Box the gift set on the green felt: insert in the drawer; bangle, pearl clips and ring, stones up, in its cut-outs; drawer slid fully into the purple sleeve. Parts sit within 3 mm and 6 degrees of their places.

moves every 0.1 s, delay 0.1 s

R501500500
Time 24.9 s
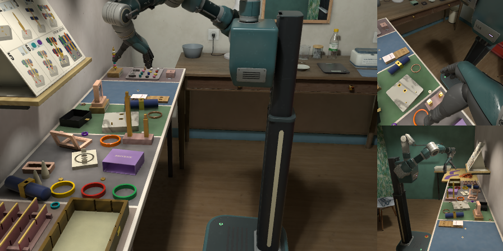C525 R446596584463587534587520545096t515488623i521606624m504606625r487607622l472604602e487538619

R501497500
R501490500e499492500
R502482500e499482500
R502477500e500477500
R502474500e500478500
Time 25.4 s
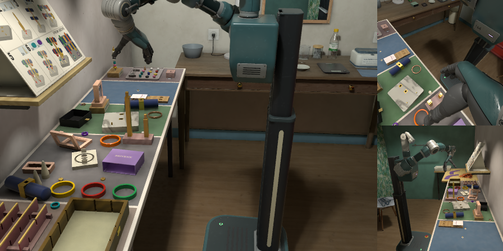C525 R446590583463587534587520545096t515488623i521606624m504606625r487607622l472604602e487534619

R501473500e500478500
R501475501e500478500
R501481501e499480500
R501488500e498485500
hold
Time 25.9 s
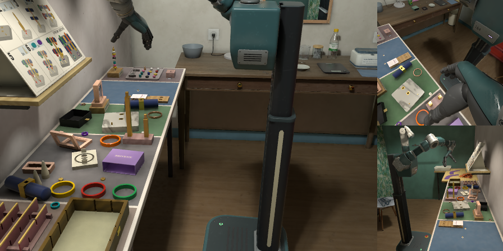C525 R446578584463587534587520544096t515488623i521606624m504606625r487607622l472604602e487522619

hold
hold
hold
hold
B501502502
B506510510
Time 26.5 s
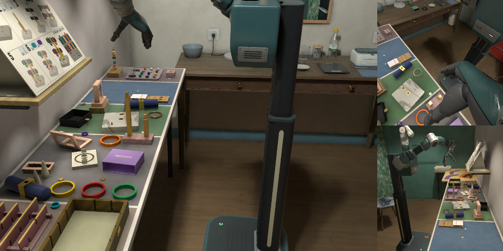C525 R446577583463587534587520545096t515488623i521606624m504606625r487607622l472604602e487520619

B514523523
B521536536
B526546546
B528551550
B528551551
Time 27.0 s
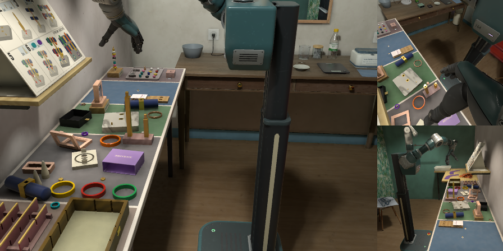C525 R438577559460587530583520553096t515488623i521606624m504606625r487607622l472604602e475521597

B525547547
B521539539
B516527528
B508514515
hold
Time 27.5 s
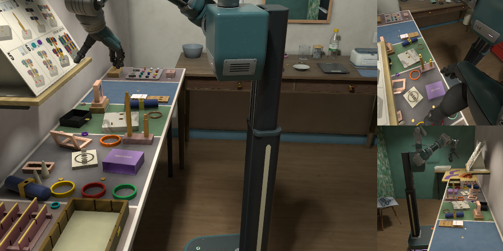C525 R431577516456587524573519566096t515488623i521606624m504606625r487607622l472604602e461520562

hold
hold
hold
hold
hold
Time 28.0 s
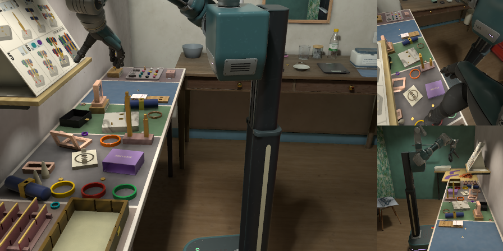C525 R431577516456587523573520566096t515488623i521606624m504606625r487607622l472604602e461520561

hold
hold
hold
hold
R501500500
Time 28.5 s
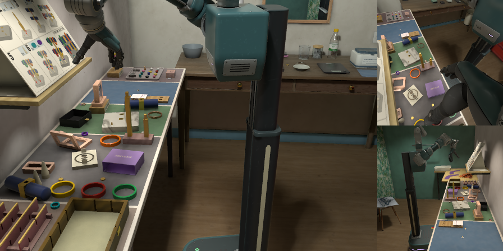C525 R431577515456587523573520566096t515488623i521606624m504606625r487607622l472604602e461520560

R501503499499500500500
R501508497497501500500
R502513495495502500500
R503518493493503499500
R504523490491505499500
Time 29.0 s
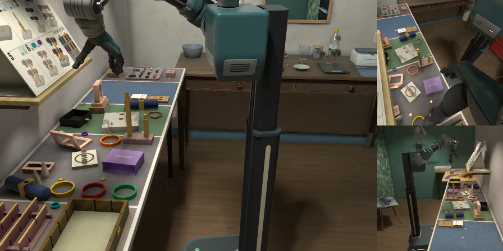C525 R431582513456588519574523563096t515488623i521606624m504606625r487607622l472604602e460521561

R504528487489506499500
R506532484487507498500
R509535482485509497500
R512536479483512496500
R516537476482514494500e483526511
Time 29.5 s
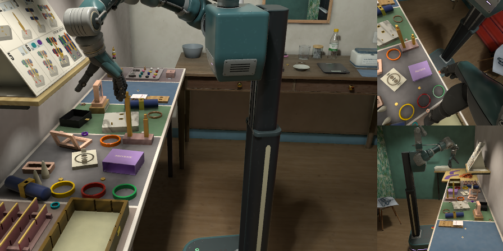C525 R434599504461592504583533545096t515488623i521606624m504606625r487607622l472604602e454528563

R519537473481516492500e483530511
R521536471481519491500e484532512
R523533469480522489500
R525529467480524486500
R526525466481527484500
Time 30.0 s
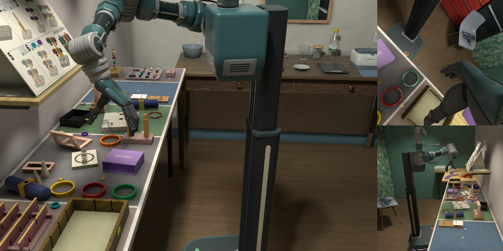C525 R445619488475595482597526502096t515488623i521606624m504606625r487607622l472604602e446543569

R526520465481529481500e489541515
R524514466482530479500e490545517
R521509468483531477500
R517505470484533474500
R512501474485534471500e499547519
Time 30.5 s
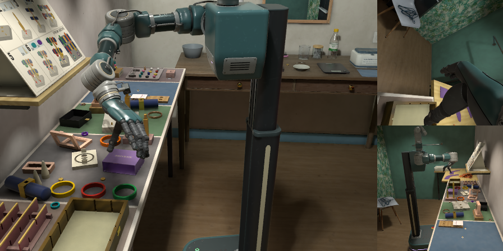C525 R458627468495592461583482447096t515488623i521606624m504606625r487607622l472604602e441564576

R506497478485534470500e501547520
R500496483486533469500e505548519
R495495488487533468500
R490496494487532467500
R485498499487532467500e514546519
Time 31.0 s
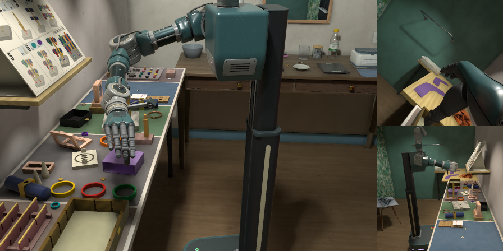C525 R460626458513576436513435425096t515488623i521606624m504606625r487607622l472604602e442586585

R480502506488531468500e515541518
R479503511489530469500e516537517
R478507516489529470500e518535517
R478511521489528471500e519532516
R479513525489526474500e520529516
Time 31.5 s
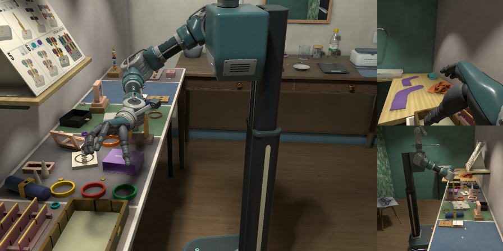C525 R448627463508553415436438455096t515488623i521606624m504606625r487607622l472604602e450607595

R481515527490525476500e520526515
R484517529491524478500e519523513
R487517529492522481500e517520512
R489517529493520483500e516517511
R492516527494518485500e515515509
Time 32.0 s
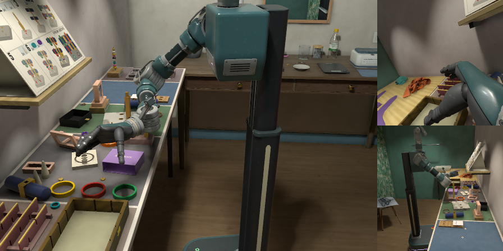C525 R438635478487538408405468500096t515488623i521606624m504606625r487607622l472604602e460620603

R494515525495516488500e514512508
R497513521496514490500e512510506
R498510517497511492500e509508505
R499508514498508494500e507506504
R499506510498506496500e505504503
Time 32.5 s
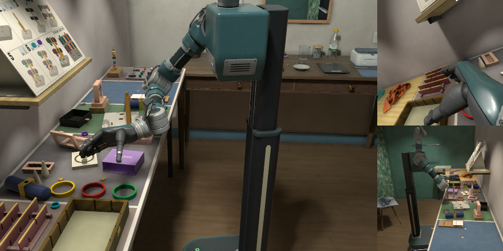C525 R435642491471535411404489527096t515488623i521606624m504606625r487607622l472604602e467627608

R501504505499503498500
hold
hold
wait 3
R502499498
hold
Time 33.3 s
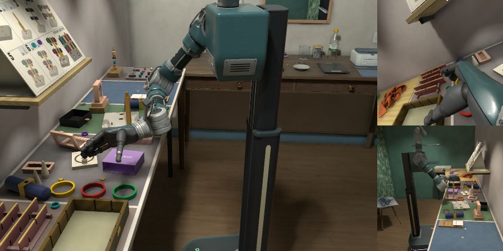C525 R434643493468534412405492531096t515488623i521606624m504606625r487607622l472604602e469628609

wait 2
Rm500498500
R501500499500501500500i498500500m500481499r500489501l500498501
Ri496500500m500456485r500458494l502476507
Ri495500500m502445462r502437467l506446496
Rm502459456r503449448l507439468
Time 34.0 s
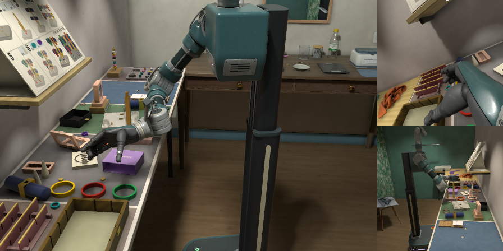C525 R435643493467534412406492532086t515488623i518605624m504572617r487577620l473589608e469628608

Ri498500500m502482469l505461455
Rl501489465
Rm500499494l500501484
Ri500499500m500500495r500501495l500501494
R499501504501502499500t500502501i500498501l501500497
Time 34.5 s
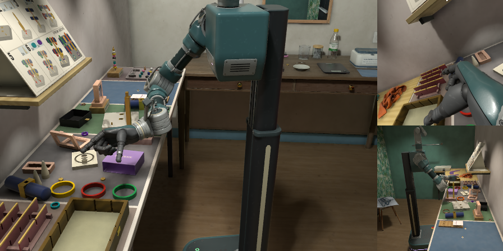C525 R435643493467534412406492532072t515488623i515605624m506543577r490539570l478539562e469628608

R495504510502506498500t500511503i500490503m500500497r500500496l501500497e512509502
R491507517504511496500t500502500i500499500m501500500r500500499l500500499e516512502
R489508523505514495500t500499500m500500501
R486509526505516495500m500500501
R485511528505517494500
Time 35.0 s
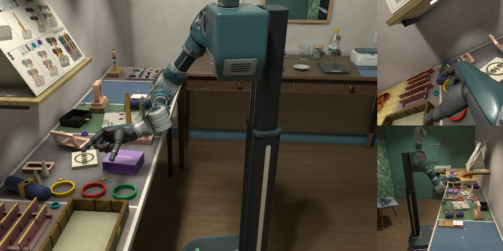C525 R430647502455542421412496547065t515491624i516599626m506543574r490540566l479539559e474632609

R485511528505518494500e504503498
R485511529505518494500e502502497
R483510530505518494500e503502498
R482512532504517494500e504502499
R482513533503517494500e503502500
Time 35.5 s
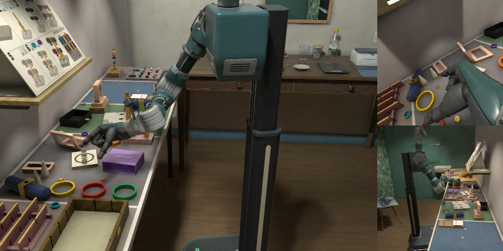C525 R420653519438554443432499573066t515490624i516599626m506543574r490540566l478539559e477634609

R482514534503518494500e502502499
R482514534503518495500e501501498
R482514533503517496500e500500497
R484513529502516496500e500500497
R487511525502513496500e499500497
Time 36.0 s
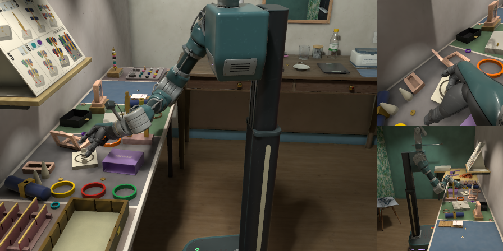C525 R409661539429563468459500591066t515490624i516599626m506543574r490540566l478539559e478635609

R490509520502510497500
R492507516501508498500
R496504509501505499500
R499501503
R501500499500501500500
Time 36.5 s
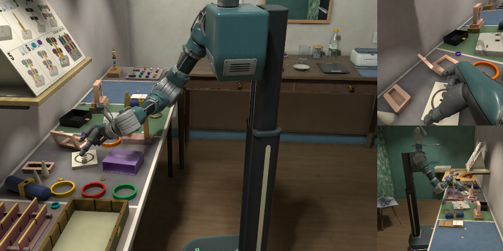C525 R404666548428567480473500596066t515490624i516599626m506543574r490540566l478539559e478635608

hold
R501500499
R502505500
R504512499501499499500
R505517498
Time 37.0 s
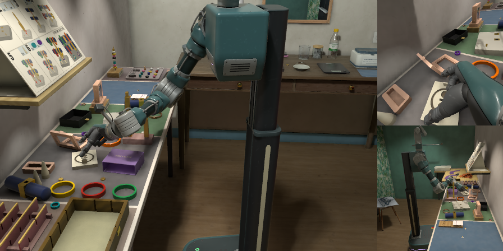C525 R404667548428567480473500596066t515490624i516599626m506543574r490540566l478539559e478635608

R505518498501500499500
R504513499
Re498499501
hold
Ri499506498
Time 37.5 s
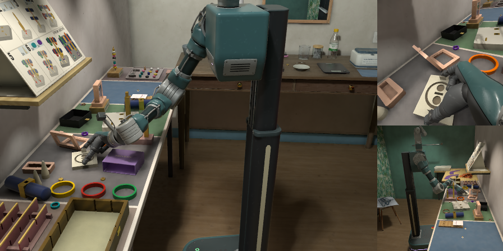C525 R406674548429568481473499596066t515490624i516599626m506543574r490540566l478539559e480636607

Rt500502501i499503499
Rt500507501i500498500
Ri500496500
hold
Rt500500501i500504499
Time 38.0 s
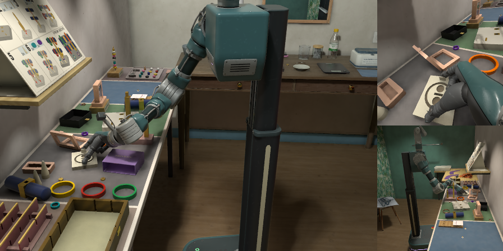C525 R406674548429568481473499596061t515493624i515596626m506543574r490540566l478539559e480636607

Rt500505502i500499500m500500498r500500498l501500499
Rt500508503i500496501m500500497r500500497l501500497
Rt499506501m500500497r500500497
Rt499506501m500500497r500500497l501500497
Rm500500497r500500497l501501497
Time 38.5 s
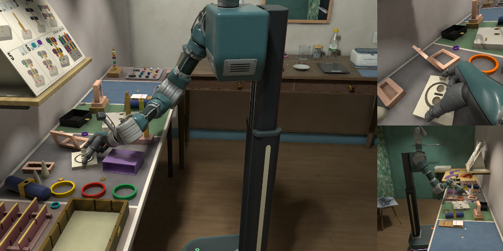C525 R406673548429568481473499596060t515495625i515596627m506544571r490540563l479539557e480636607

Rm500500497r500500497
Ri500496501m500500497r500500497l500500498
R502492499500499500500i500495501m500500497r500500497l500500498
R503479499
R505466501499498501500t501505501m500500497r499501498l500501498e502500507
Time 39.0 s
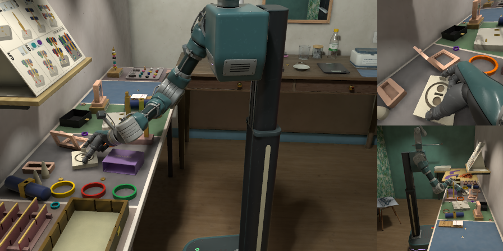C525 R406671548430568480472499596058t515496625i515596627m506544567r491540559l479540553e480636607

R509456502498496503500e513506507
R510451508497495504500e521510507
R507449515497496504500m500501498r500501499l500501499e516507511
R503452524498497503500e504499519
R499458531498499502500e497493526
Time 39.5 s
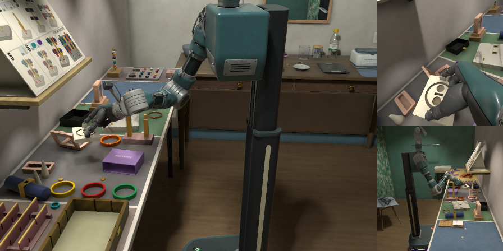C525 R409647552428564472465503594059t515496625i515595627m506544563r490541557l479541551e486639612

R495464537r500502499e496490529
R494470542499502501500e498489531
R494477546499503500500e501490532
R493483548500505500500e504490531
R495490549500508500500e507491529
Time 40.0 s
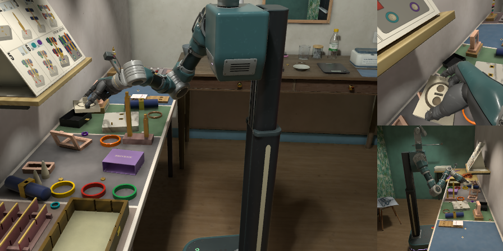C525 R406631572428563471467505594059t515496625i515595627m506545563r490543556l478541551e485634628

R497498550499510499500e511492527
R500506550499512499500e515494525
R501512549498514499500e518496521
R499517547497514499500e518497518
R497519547496513499500e517496516
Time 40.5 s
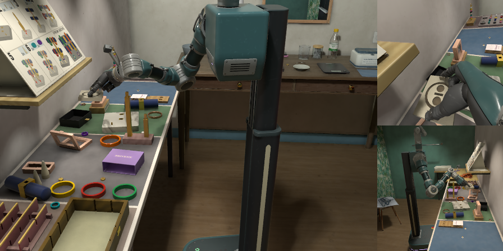C525 R404632601424564484486508599059t515496625i515595627m506545563r490543556l478541551e491630642

R494522546496512498500e514496514
R490524544497512498500e509497509
R485527536499512498500
R481531527502512497500
R480532514506511497500
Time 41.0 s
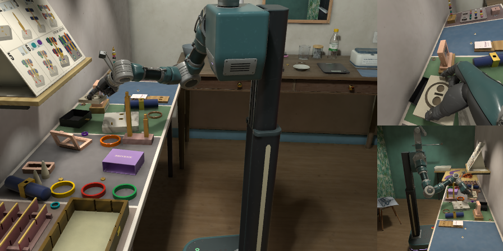C525 R398647627425566500512513598059t515496625i515596627m506545563r490543556l478541551e497629648

R482529503508509497500e480505479
R486523497508507497500
R490517496506505498500
R495511496504503499500
hold
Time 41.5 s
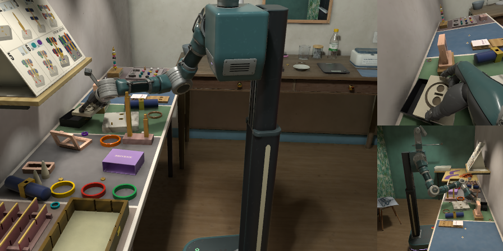C525 R389660629429568519525500597059t515496625i515595627m506545563r490543556l478541551e489632637

hold
hold
hold
R489499503498500498500
R476500507496500496500
R469499509494500495500
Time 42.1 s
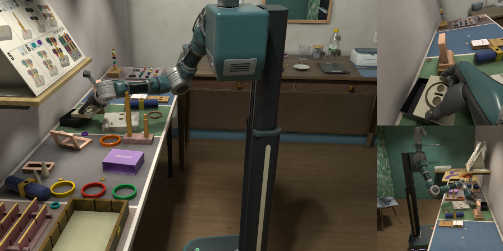C525 R388661630430569519526500597059t515496625i515595627m506545563r490543556l478541551e486631635

R471500508494500494500
R480505506
R491510503499499498500e491495498
R498508502
R499502503500500501500
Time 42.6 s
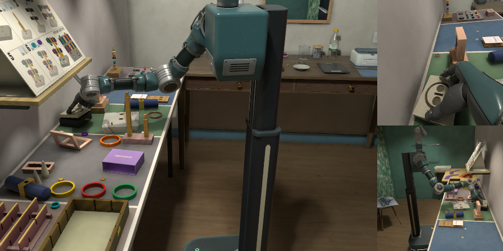C525 R375663633436576514526505596059t515496625i515595627m506545563r490543556l478541551e477628631

R500502501502500503500
R502505498505501504500
R503507496506501504500
R503507496505500504500
R502506498503500503500
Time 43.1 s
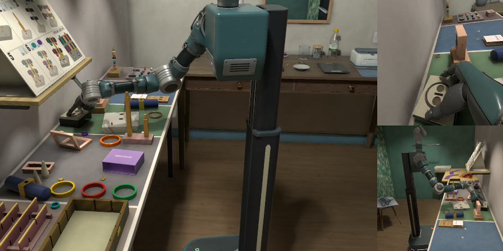C525 R375667634433572518526501596059t515496625i515595627m506545563r490543556l478541551e477628630

R501505499
R498503499501499500500
R495500499
R494499499500498500500
R495499499
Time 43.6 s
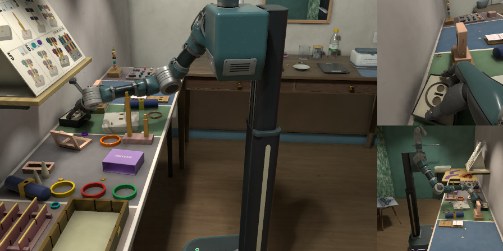C525 R374669634431570520525498597059t515496625i515595627m506545563r490543556l478541551e477629629

R497498500500499500500
hold
hold
hold
hold
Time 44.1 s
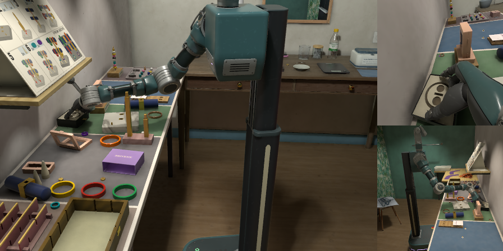C525 R372669634431570518524498597059t515496625i515595627m506545563r490543556l478541551e476628628

Rt500503501i500496501
Rt500501500i500499500
Rt500499500i500501500
hold
Rt500499500i500503499
hold
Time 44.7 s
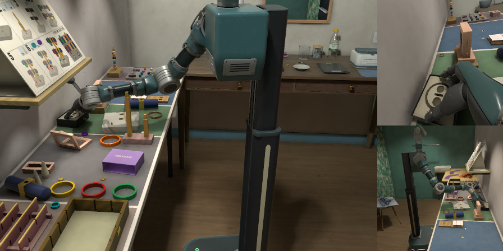C525 R372669634431570518524498597062t515494625i515596627m506545563r490543556l478541551e476628628

hold
Ri500504499
hold
Ri500505499
Rt500499500m500499504r500498502l500499502
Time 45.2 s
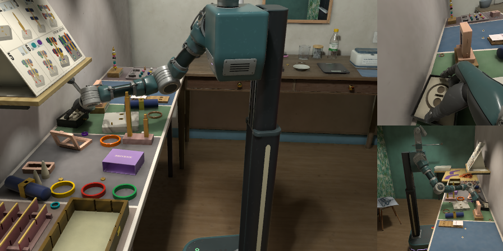C525 R372669634431570518524498597063t515493624i515596627m506545563r490543556l478541551e476628628

Rt500498499i500504499m500499506r500498506l500498505
Rt500497499i500504499m500500506r500500505
Rm500500506r500499503
Ri500502499m500500505r500500502l501500502
Rm500500504r500500502
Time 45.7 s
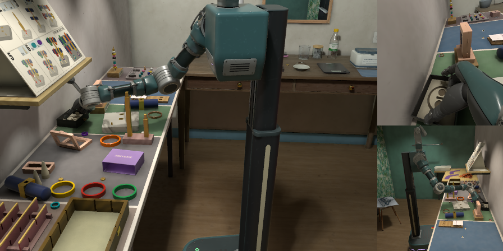C525 R372669634431570518524498597067t515491624i515602625m506544570r490541561l478539556e476628628

Rr500500502l500500502
Rr500500502l500500502
Rm500500501r500500502
Rr500500502l500500502
hold
Rr500499501
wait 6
R502488499
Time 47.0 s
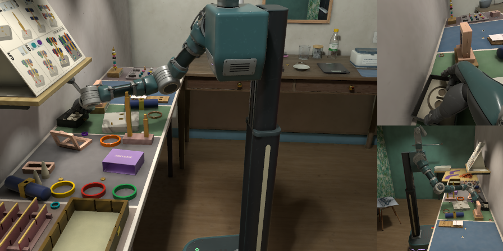C525 R372669634431570518524498597067t515490624i515599626m506544574r490540566l478539560e476628628

R506477500499499500500
R521474501498499500500e514499520
R537478502498499499500e525502527
R546482503497498499500e532503529
R548485504497498499500e535502529
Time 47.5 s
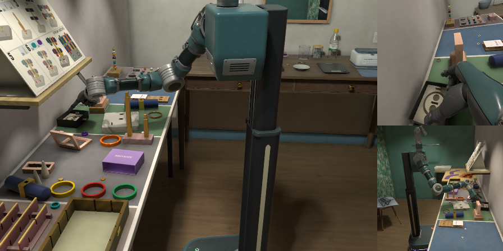C525 R380660634431571515522501597067t515490624i515599626m506544574r490540566l478539560e482628636

R549487505497498499500e536499528
R550489505496498499500e538497528
R550492502e537496524
R550495497e536498517
R547498491502501501500e537508500
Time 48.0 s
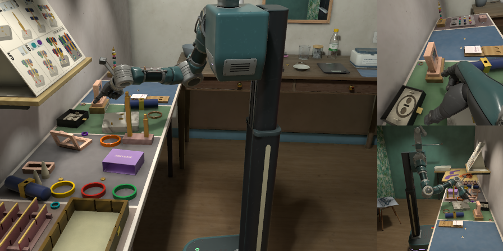C525 R406653637432573509519506598067t515490624i515599626m506544574r490540566l478539560e502628651

R543501487504502501500e539519483
R537503486504503501500e536522473
R530504486504503501500e532520472
R523504489504503501500e525515475
R517503492504502501500e519511479
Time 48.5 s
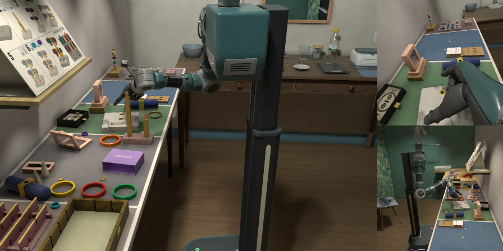C525 R427653631431571514522502598067t515490624i515599626m506544574r490540566l478539560e521636644

R509501495e511506488
hold
hold
hold
hold
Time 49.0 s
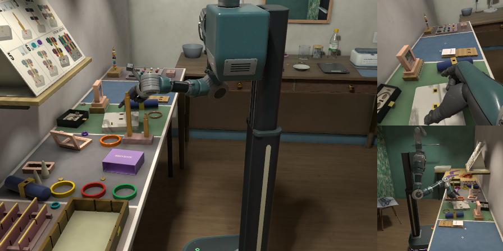C525 R432654629431570518523499597067t515490624i515599626m506544574r490540566l478539560e527639638

hold
B501495500
B502488500
B503479501
B504471501
B505463501
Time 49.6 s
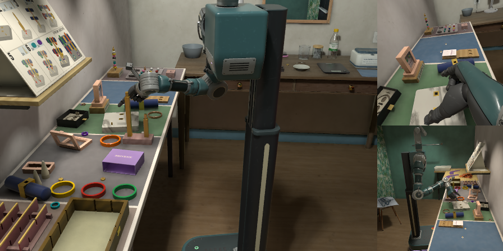C525 R430654633431570518523498597067t515490624i515599626m506544574r490540566l478539560e525639642

B506458501
B506454501
B507451501
B507450501
B507451501
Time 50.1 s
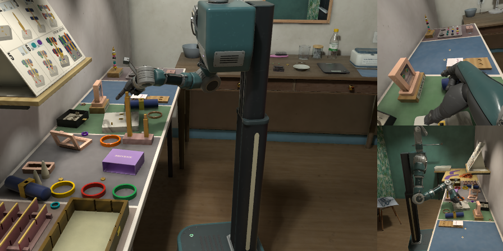C525 R424654655431570517523498597067t515490624i515599626m506544574r490540566l478539560e519639665

B506453501
B506455501
B506460501
B505466501
B504474501
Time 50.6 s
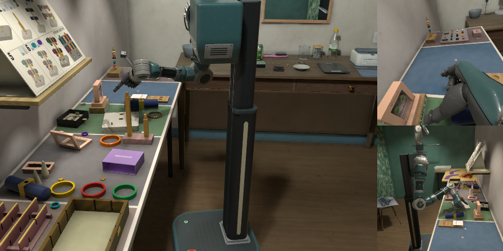C525 R417654680431570517522499597067t515490624i515599626m506544574r490540566l478539560e512639689

B503482501
B501490500
hold
hold
hold
